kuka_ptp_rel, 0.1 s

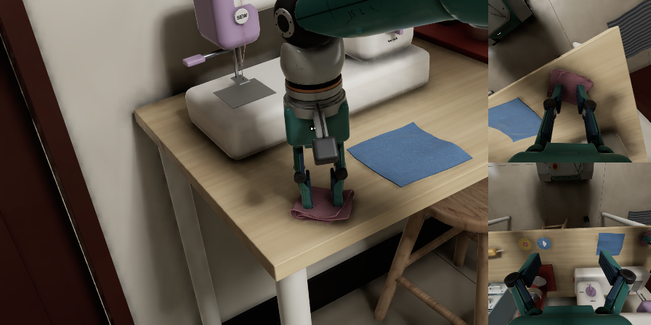R joints -30 51 54 -17 85 33, 550 24 988, 0 0 -100, 0 100 0, 96. L joints 15 62 45 -21 69 -39, 634 374 773, -1 0 -100, 51 86 0, 24. Torso joints 471. Camera 134 689 1214, 77 -33 -54, -47 -87 -13

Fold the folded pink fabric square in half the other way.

R: PTP_REL {A1 -0.01, A2 0.10, A3 -0.14, A4 -0.01, A5 0.06, A6 0.00}
L: PTP_REL {A1 0.62, A2 -2.26, A3 3.42, A4 1.40, A5 -2.66, A6 -0.76}
L: GRIP(45.9)
